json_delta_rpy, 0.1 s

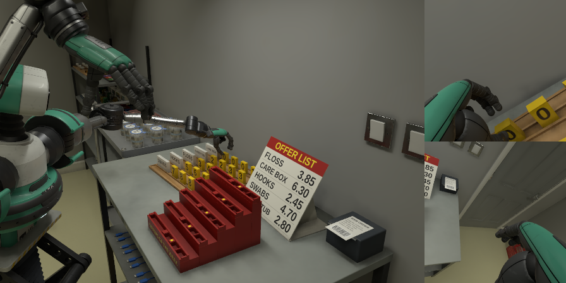R 455 -235 499, 0 0 -100, 100 0 0, 96, tips 15 -12 123, 21 106 124, 4 106 125, -13 107 122, -28 104 102. L 578 675 75, 27 23 -93, -71 -61 -36, 32, tips 15 -23 124, 24 -70 126, 6 -71 125, -10 -40 66, -21 -39 60. Base. Camera 698 -833 660, -11 93 -34, 99 11 -1

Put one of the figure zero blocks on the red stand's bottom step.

{"left": {"position": {"x": -0.1, "y": -0.7, "z": -5.6}, "grip": 0.34}}
